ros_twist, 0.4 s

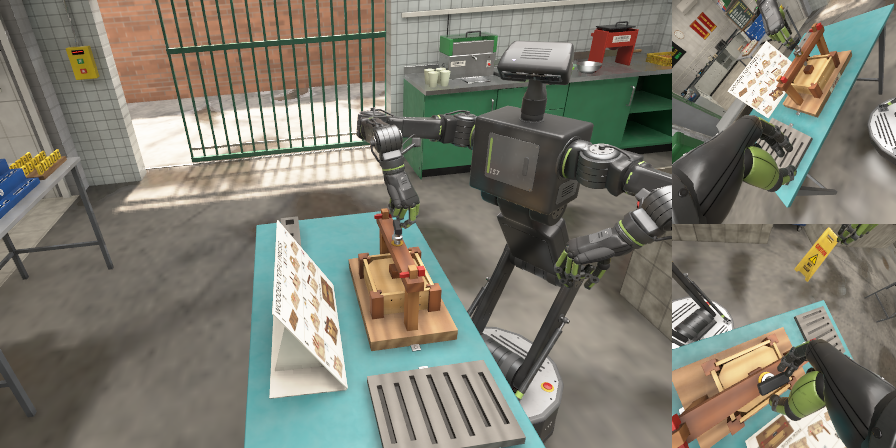R 461 -92 295, 0 -35 -94, -1 94 -35, 36, tips 15 22 125, 23 72 125, 6 72 126, -10 40 66, -21 39 60. L 403 381 310, 1 0 -100, -50 87 0, 19, tips 15 -30 125, 24 -64 126, 6 -64 125, -10 -41 66, -22 -39 59. Base. Camera 1233 695 903, -50 -71 -49, -80 60 -6

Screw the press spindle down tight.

right_twist: {linear: {x: -0.008, y: -0.002, z: 0.000}, angular: {x: 0.01, y: 0.02, z: 1.93}}
right_gripper: {position: 0.036}
right_thumb: {thumb_x: 0.000, thumb_y: 0.000, thumb_z: 0.000}
right_index: {index_x: 0.000, index_y: 0.000, index_z: 0.000}
right_middle: {middle_x: 0.000, middle_y: 0.000, middle_z: 0.000}
right_ring: {ring_x: 0.000, ring_y: 0.000, ring_z: 0.000}
right_little: {little_x: 0.000, little_y: 0.000, little_z: 0.000}
left_twist: {linear: {x: 0.000, y: 0.000, z: 0.000}, angular: {x: 0.00, y: 0.00, z: 0.00}}
left_gripper: {position: 0.019}
left_thumb: {thumb_x: 0.000, thumb_y: 0.000, thumb_z: 0.000}
left_index: {index_x: 0.000, index_y: 0.000, index_z: 0.000}
left_middle: {middle_x: 0.000, middle_y: 0.000, middle_z: 0.000}
left_ring: {ring_x: 0.000, ring_y: 0.000, ring_z: 0.000}
left_little: {little_x: 0.000, little_y: 0.000, little_z: 0.000}
cmd_vel: {linear: {x: 0.000, y: 0.000}, angular: {z: 0.000}}
